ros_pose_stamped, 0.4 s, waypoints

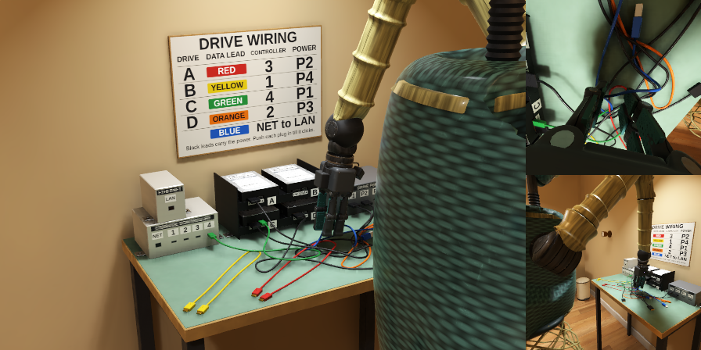R 605 -139 56, 3 17 -99, -99 15 0, 30. Base. Camera -494 692 619, 82 -49 -30, -52 -85 -3
pose: {position: {x: 0.6053, y: -0.1388, z: 0.0560}, orientation: {x: -0.648, y: 0.757, z: 0.057, w: 0.066}}
gripper: {position: 0.0302}
base: {forward: 0.0000, left: 0.0000, turn_left: 0.000}

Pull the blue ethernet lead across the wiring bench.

pose: {position: {x: 0.5914, y: -0.1551, z: 0.0823}, orientation: {x: -0.746, y: 0.661, z: 0.062, w: 0.054}}
gripper: {position: 0.0323}
base: {forward: 0.0000, left: 0.0000, turn_left: 0.001}
